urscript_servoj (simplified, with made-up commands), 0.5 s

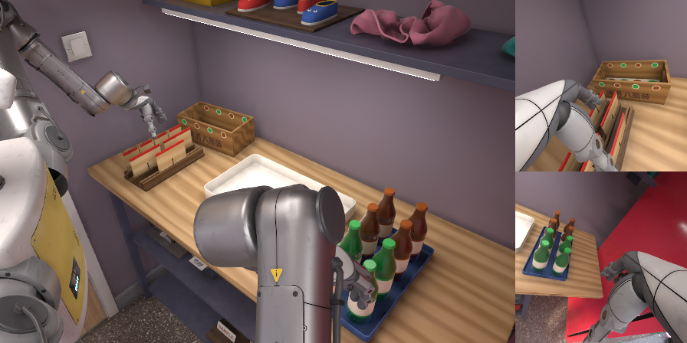R joints 55 77 -15 125 -101 100 -127, 482 -277 1215, 0 0 -100, 100 0 0, 104, tips 9 -10 133, 25 112 135, 7 113 135, -11 113 131. L joints 31 134 -85 134 20 -30 153, 359 632 1051, 30 -16 -94, -30 -95 6, 104, tips 9 10 133, 26 -112 135, 6 -113 135, -11 -44 71. Torso joints 768. Base. Camera 302 -557 1694, 26 76 -60, 94 -34 -2
right: servoj([0.9644, 1.3486, -0.2670, 2.1861, -1.7685, 1.7456, -2.2121])
right: rq_move(0)
right: set_thumb([0.009, -0.010, 0.133])
right: set_index([0.025, 0.112, 0.135])
right: set_middle([0.007, 0.113, 0.135])
right: set_ring([-0.011, 0.113, 0.131])
left: servoj([0.5424, 2.3408, -1.4886, 2.3421, 0.3542, -0.5244, 2.6782])
left: rq_move(0)
left: set_thumb([0.009, 0.010, 0.133])
left: set_index([0.026, -0.112, 0.135])
left: set_middle([0.006, -0.113, 0.135])
left: set_ring([-0.011, -0.044, 0.071])
set_torso([0.768])
set_base([0.000, 0.000, 0.0000])

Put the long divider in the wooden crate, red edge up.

right: servoj([0.9653, 1.3482, -0.2674, 2.1856, -1.7687, 1.7460, -2.2123])
left: servoj([0.5035, 2.3797, -1.4976, 2.3415, 0.4109, -0.6048, 2.7720])
set_base([0.000, 0.000, -0.0002])
